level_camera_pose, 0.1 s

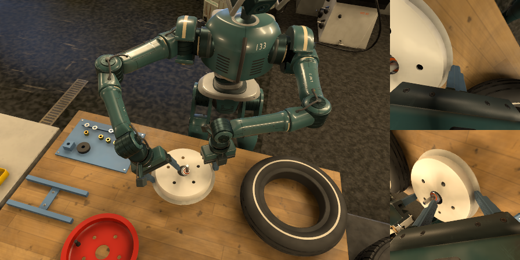R -67 799 484, 45 89 11, -86 46 -23, 90. L 115 829 534, 2 100 1, 96 -2 29, 0. Base. Camera 894, 4 76 65, 100 -5 0
R483700371545589511414546477090 L529707383502600501596498529000 B500500500

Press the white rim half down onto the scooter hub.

R484703371549586514417551478088 L529711384499600502596500528000
